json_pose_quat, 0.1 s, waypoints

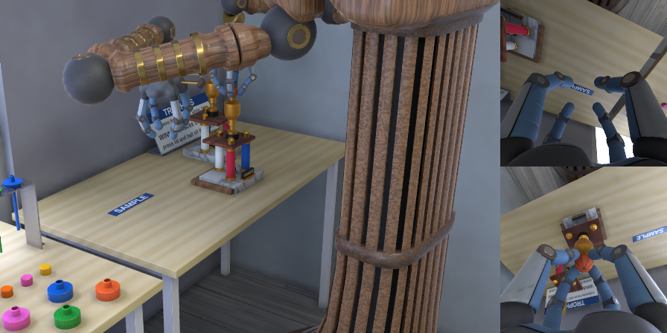R 555 -117 317, 1 0 -100, 84 54 1, 30, tips 0 -24 178, 25 0 177, 0 26 178, -25 1 177. L 525 209 274, 3 -6 -100, -96 28 -4, 63, tips 0 41 178, 41 0 179, 0 -42 179, -41 0 179. Base. Camera -778 1442 874, 58 -72 -37, -77 -63 2
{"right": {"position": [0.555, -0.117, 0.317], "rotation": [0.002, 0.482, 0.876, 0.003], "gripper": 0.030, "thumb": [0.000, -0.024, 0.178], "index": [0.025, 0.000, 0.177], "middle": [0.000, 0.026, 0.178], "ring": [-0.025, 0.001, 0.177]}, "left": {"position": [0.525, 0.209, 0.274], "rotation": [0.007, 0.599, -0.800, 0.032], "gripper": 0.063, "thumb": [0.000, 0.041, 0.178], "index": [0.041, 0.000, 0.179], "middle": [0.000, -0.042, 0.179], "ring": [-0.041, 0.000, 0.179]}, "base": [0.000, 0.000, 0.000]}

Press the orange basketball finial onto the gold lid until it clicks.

{"right": {"position": [0.555, -0.117, 0.310], "rotation": [0.001, 0.482, 0.876, 0.000], "gripper": 0.015, "thumb": [0.000, -0.003, 0.165], "index": [-0.004, 0.000, 0.159], "middle": [0.002, -0.005, 0.159], "ring": [0.002, 0.000, 0.161]}, "left": {"rotation": [0.006, 0.599, -0.800, 0.033], "gripper": 0.062, "index": [0.042, 0.000, 0.179], "middle": [0.000, -0.041, 0.178], "ring": [-0.042, 0.000, 0.179]}, "base": [-0.001, -0.001, 0.000]}
